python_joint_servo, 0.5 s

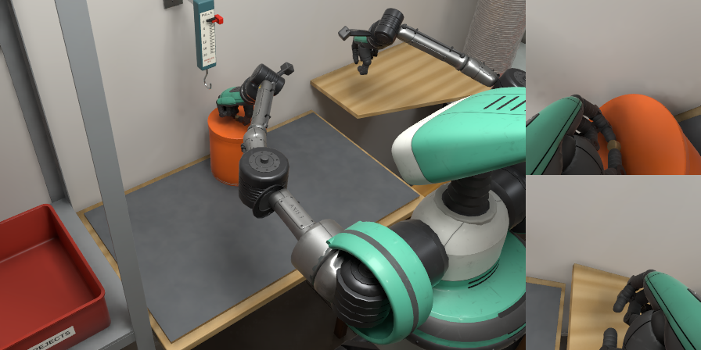R joints 91 56 -70 90 54 -86 57, 600 -345 263, 4 -3 -100, 88 -48 5, 11, tips 17 29 106, 18 66 108, 6 43 74, -10 40 66, -22 39 60. L joints 95 2 -91 46 57 -70 63, 692 1 178, 5 1 -100, -98 -20 -5, 2, tips 17 -34 106, 18 -57 109, 6 -45 63, -10 -43 56, -22 -42 51. Torso joints 313. Base. Camera -294 696 1111, 57 -46 -68, -61 -79 3
right.servo_j([1.580, 0.985, -1.224, 1.568, 0.940, -1.507, 0.995])
right.gripper.move(0.011)
right.move_thumb(0.017, 0.029, 0.106)
right.move_index(0.018, 0.066, 0.108)
right.move_middle(0.006, 0.043, 0.074)
right.move_ring(-0.010, 0.040, 0.066)
right.move_little(-0.022, 0.039, 0.060)
left.servo_j([1.659, 0.031, -1.581, 0.805, 0.990, -1.213, 1.091])
left.gripper.move(0.002)
left.move_thumb(0.017, -0.034, 0.106)
left.move_index(0.018, -0.057, 0.109)
left.move_middle(0.006, -0.045, 0.063)
left.move_ring(-0.010, -0.043, 0.056)
left.move_little(-0.022, -0.042, 0.051)
torso.move(0.313)
base.move(0.000, 0.000, 0.000)

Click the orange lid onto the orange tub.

right.move_thumb(0.018, 0.029, 0.106)
right.move_middle(0.006, 0.044, 0.074)
right.move_little(-0.021, 0.039, 0.059)
left.servo_j([1.655, 0.029, -1.581, 0.801, 0.990, -1.210, 1.090])
left.gripper.move(0.008)
left.move_thumb(0.017, -0.030, 0.108)
left.move_index(0.018, -0.060, 0.109)
left.move_middle(0.006, -0.044, 0.063)
